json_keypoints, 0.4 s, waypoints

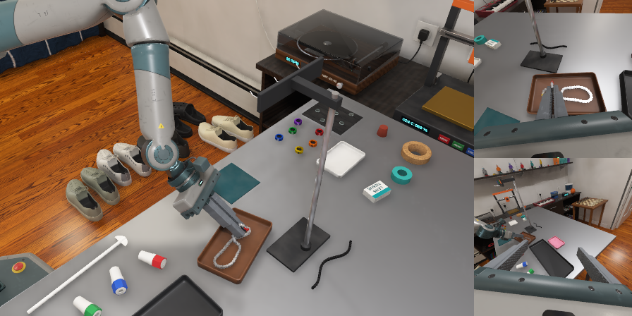R 643 -74 270, 62 66 -43, 60 -75 -28, 128. L 728 431 31, 69 18 -70, 25 -97 0, 5. Camera 1073 -98 838, -41 61 -68, 83 56 1
{"right": {"points": [568.5, -153.0, 321.7, 598.1, -18.6, 290.9, 687.0, -129.3, 249.0]}, "left": {"points": [645.2, 409.5, 115.4, 730.7, 418.9, 30.9, 724.6, 442.9, 31.0]}}

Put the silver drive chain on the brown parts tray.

{"right": {"points": [568.5, -152.9, 321.6, 598.0, -18.5, 290.9, 687.0, -129.2, 249.0]}, "left": {"points": [645.6, 409.2, 114.9, 734.2, 406.6, 30.3, 722.1, 454.4, 30.6]}}
